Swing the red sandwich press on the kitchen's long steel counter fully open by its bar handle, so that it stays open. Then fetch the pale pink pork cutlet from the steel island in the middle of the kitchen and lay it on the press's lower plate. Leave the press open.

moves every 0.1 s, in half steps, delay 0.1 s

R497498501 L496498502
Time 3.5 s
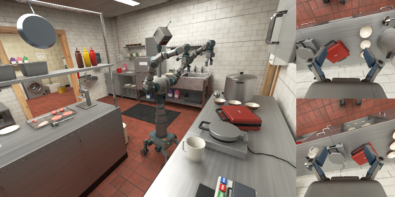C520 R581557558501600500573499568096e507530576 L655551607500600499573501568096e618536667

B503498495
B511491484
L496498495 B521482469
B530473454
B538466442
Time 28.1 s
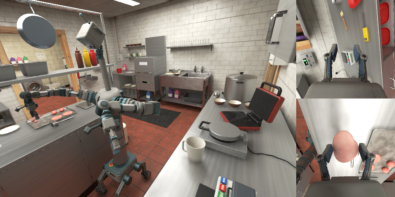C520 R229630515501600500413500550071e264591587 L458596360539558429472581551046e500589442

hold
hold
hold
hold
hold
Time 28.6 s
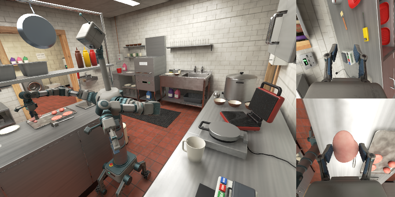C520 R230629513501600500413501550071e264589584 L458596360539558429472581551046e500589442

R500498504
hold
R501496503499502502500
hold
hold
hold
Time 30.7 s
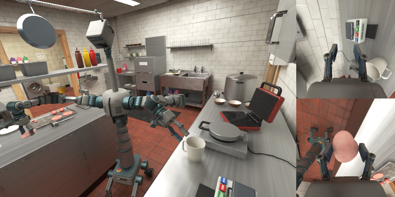C520 R271629446500600500402501519071e277589529 L537596377561558446457581538046e546589467

B502535566
B501536569
B501537572
B501538574
B501540576
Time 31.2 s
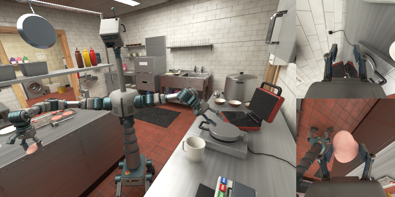C520 R312630410501600500400501496071e301589488 L586596405572558461449581527046e577589497

B501541579
B501541581
B500542582
B500543583
B501544584
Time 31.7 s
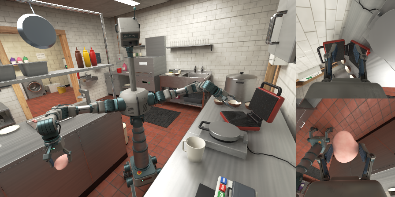C520 R383630376500600500407501463071e342590450 L643596462580558487443581509046e602589541

B501544585
B500544586
B500544586
B501544586
B501544585
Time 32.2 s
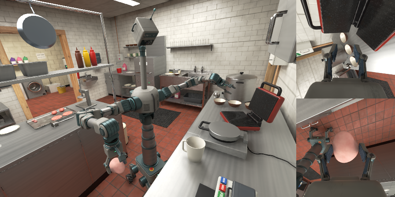C520 R459629368500600500424501435071e396590425 L677596534580558514443581490046e613589595

B501544584
B501543583
B501542582
B500541581
B500541579
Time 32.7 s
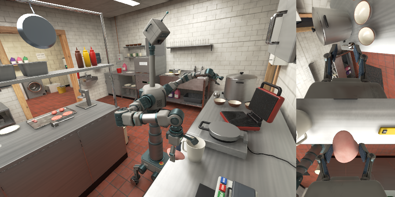C520 R532629384500600500449500414071e454590418 L687597611572558538449581472046e606589649

B501540577
B501539575
B501537573
B501536569
B501534566
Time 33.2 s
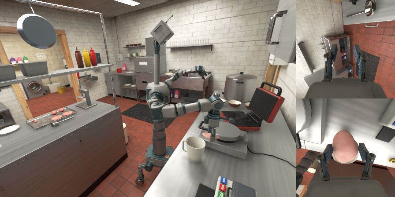C520 R590629419500600500476500403071e507590429 L673597680558558557459581459046e585589693

B501532563
B501531561
B501529557
B501527552
B501525548
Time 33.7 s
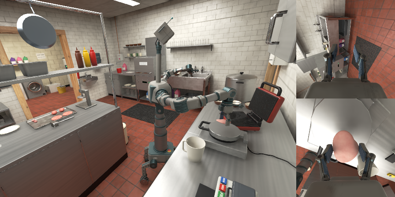C520 R625629453500600500497500400071e546590448 L651597727544558568469581451046e559589724

B501523545
B501521541
B502518536
B501516531
B501514527
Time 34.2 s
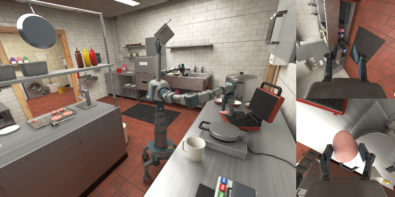C520 R648629488500600500514500401071e570590467 L626597761531558575478581446046e537589741

B501512522
B501509517
B500506513
R498498496 B500504508
hold
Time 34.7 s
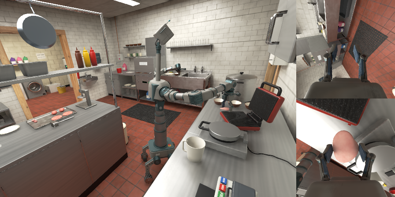C520 R656629502500600500521500402071e580590477 L614597773526558577482581445046e526589748

hold
hold
hold
hold
hold
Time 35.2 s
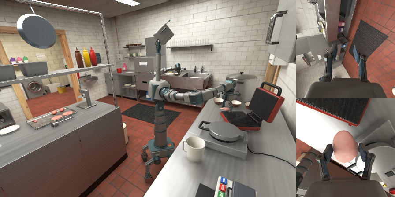C520 R656629502500600500522500402071e580590478 L613596773526558577482581445046e525589748

R519504511499506497500
R545512521500514493500
R569518532500520491500
R585522541500524488500
R590524544501526487500
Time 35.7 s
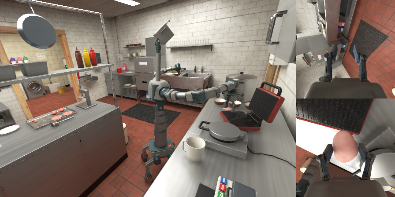C520 R668633508505600500510500401071e587588483 L613596773526558577482581445046e525589748

R590526544501526487500
R591528543499526486500
R586532542499524486500e564508573
R570550535500518488500e553516565
R551566524500512493500
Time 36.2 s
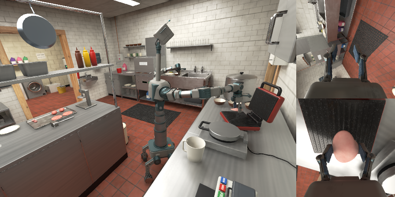C520 R692642520515599498487500401071e604589500 L614596774526558577482581445046e525589748

R530564512
R513550505
R503540499
R498530499
R497516498
